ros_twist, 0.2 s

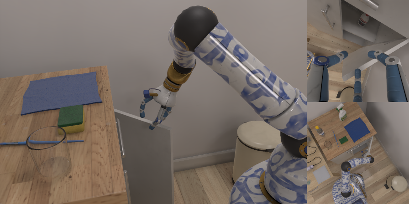R 338 -428 739, 47 -9 -88, -13 -99 3, 56, tips 0 -36 147, 32 18 147, -31 18 146. Camera 476 438 1326, -14 -85 -50, -98 20 -5

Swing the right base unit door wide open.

twist: {linear: {x: 0.155, y: 0.114, z: -0.114}, angular: {x: -0.09, y: -0.02, z: 0.04}}
gripper: {position: 0.057}
thumb: {thumb_x: 0.000, thumb_y: 0.000, thumb_z: 0.000}
index: {index_x: 0.000, index_y: 0.000, index_z: 0.000}
middle: {middle_x: 0.000, middle_y: 0.000, middle_z: 0.000}
